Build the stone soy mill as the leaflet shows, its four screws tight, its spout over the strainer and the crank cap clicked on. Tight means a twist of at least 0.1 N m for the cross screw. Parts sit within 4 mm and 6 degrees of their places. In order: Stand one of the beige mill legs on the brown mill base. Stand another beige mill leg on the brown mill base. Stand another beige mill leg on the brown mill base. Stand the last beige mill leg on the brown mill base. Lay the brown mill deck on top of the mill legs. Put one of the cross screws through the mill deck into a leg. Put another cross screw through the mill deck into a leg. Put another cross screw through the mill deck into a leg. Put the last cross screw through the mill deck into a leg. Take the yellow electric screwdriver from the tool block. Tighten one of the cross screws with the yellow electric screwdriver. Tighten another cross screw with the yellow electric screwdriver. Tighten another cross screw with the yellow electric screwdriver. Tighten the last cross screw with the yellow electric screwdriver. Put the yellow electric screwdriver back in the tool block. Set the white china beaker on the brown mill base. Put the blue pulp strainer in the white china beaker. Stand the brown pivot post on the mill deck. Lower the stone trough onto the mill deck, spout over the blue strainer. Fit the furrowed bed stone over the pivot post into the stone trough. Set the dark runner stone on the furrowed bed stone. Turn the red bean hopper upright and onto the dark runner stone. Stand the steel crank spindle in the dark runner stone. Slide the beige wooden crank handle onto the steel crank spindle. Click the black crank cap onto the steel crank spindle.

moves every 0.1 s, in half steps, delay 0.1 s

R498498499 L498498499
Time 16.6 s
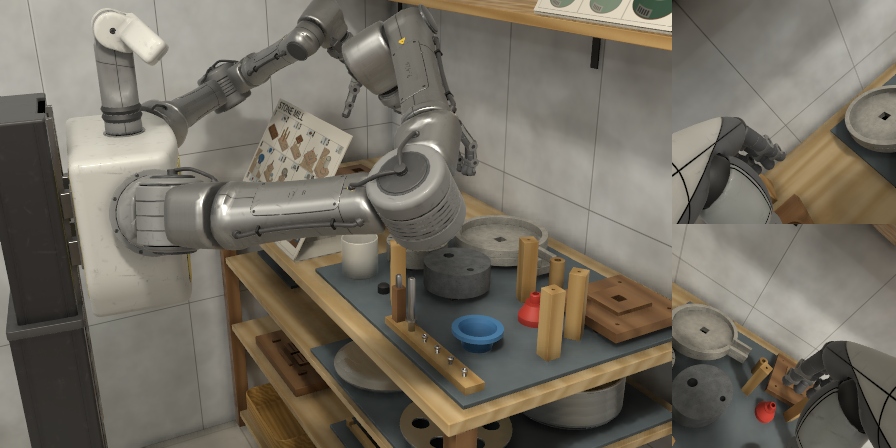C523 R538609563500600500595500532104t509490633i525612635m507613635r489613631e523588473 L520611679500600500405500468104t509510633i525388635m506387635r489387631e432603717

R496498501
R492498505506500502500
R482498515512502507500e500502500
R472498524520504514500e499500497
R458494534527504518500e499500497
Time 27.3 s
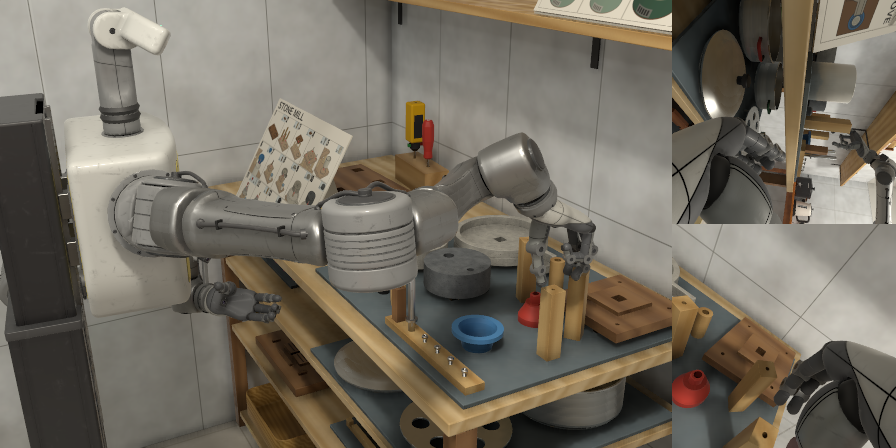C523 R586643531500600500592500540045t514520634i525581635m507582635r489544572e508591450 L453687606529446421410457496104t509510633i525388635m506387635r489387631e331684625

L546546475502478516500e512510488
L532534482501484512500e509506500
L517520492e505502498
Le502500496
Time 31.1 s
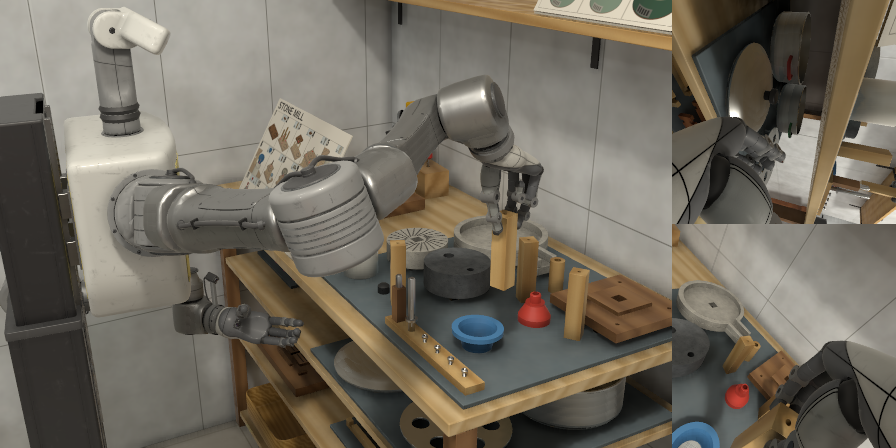C523 R563619532500600500574500567023t515530634i526569635m507569635r489546561e496581443 L463697601546450426416448484104t509510633i525388635m506387635r489387631e334686619

R470458504t502522493
R483478503t502522493e493486501
R493490501t502522493
Rt502522493
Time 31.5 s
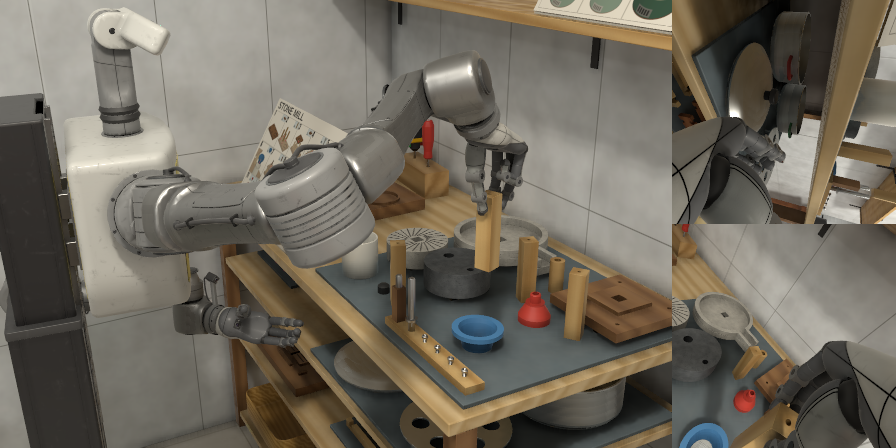C523 R558612532500600500572500570023t515530634i526569635m507569635r489546560e493578442 L463697601546450426416448484104t509510633i525388635m506387635r489387631e334686619

Rt502521493
Rt502521493 B500501501
Rt502521493 B497508511
Rt502521494 B491519528
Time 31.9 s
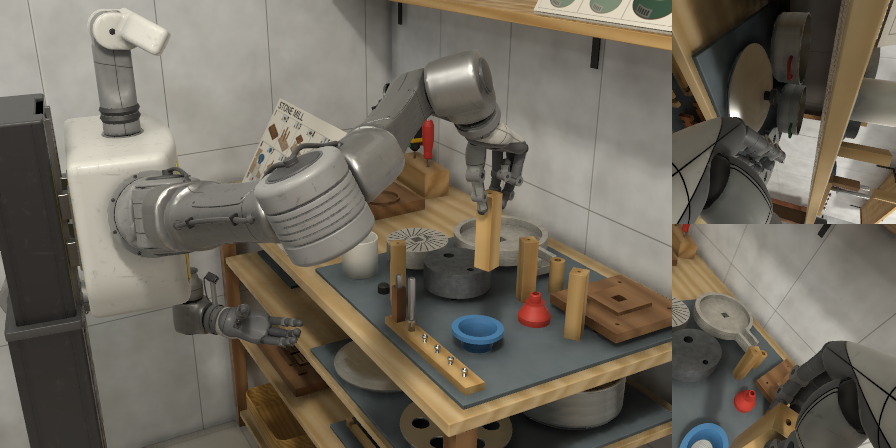C523 R558612533499600500572500570023t515530634i526569635m507569635r489546560e493577442 L463697601546450426416448483104t509510633i525388635m506387635r489387631e334686619

Rt502521494 B485531545
Rt502521494 B482538555
Rt502522494 L495500504500500500500 B481540557
Rt502522493 B483535550
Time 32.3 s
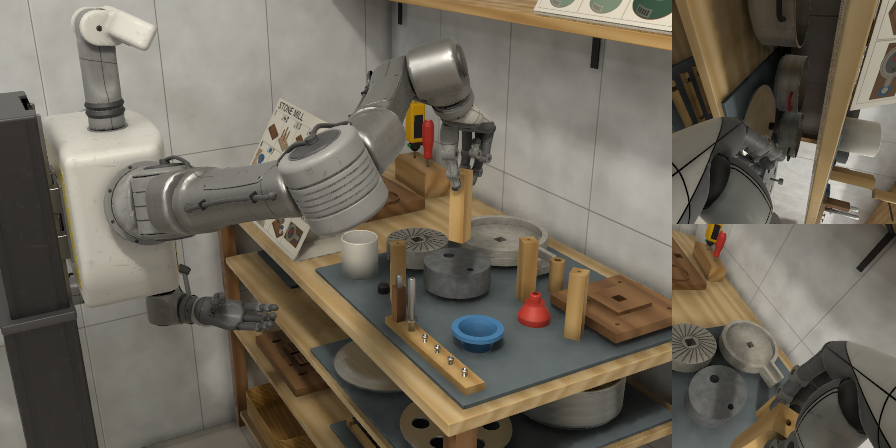C523 R550612566500600500561500579023t515530634i526569635m507569635r489546560e498577463 L446697621555450433419448472104t509510633i525388635m506387635r489387631e319686620

Rt502522493 B489525536
Rt502522493 L502498494 B495511518
Rt502522493 B501503511
Rt502522493 B505501517
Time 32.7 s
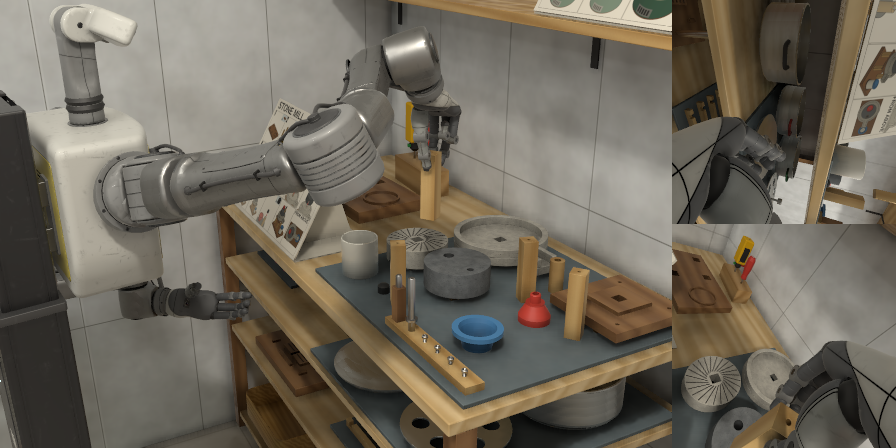C523 R542612586500600499554501584023t515530634i526569635m507569635r489546560e500577482 L434697632561450438422448465104t509510633i525388635m506387635r489387631e305686620

Rt502522493 B509503530
Rt502522493 B513504543
Rt502522493 B516506554
Rt502522493 B519507563
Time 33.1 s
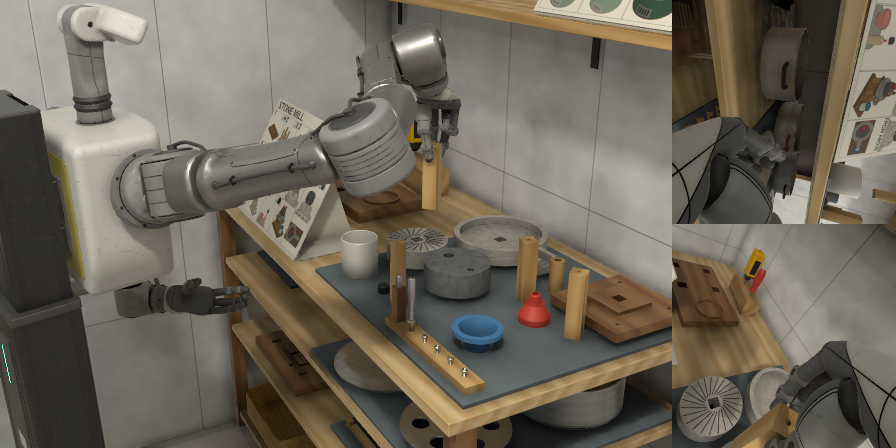C523 R544612605500600500546500589023t515530634i526569635m507569635r489546560e509577495 L432697640567450445426448458104t509510633i525388635m506387635r489387631e304687617

Rt502522493 B521508570
Rt502522493 B522508576
Rt502522493 B522509579
Rt502522493 B523509579
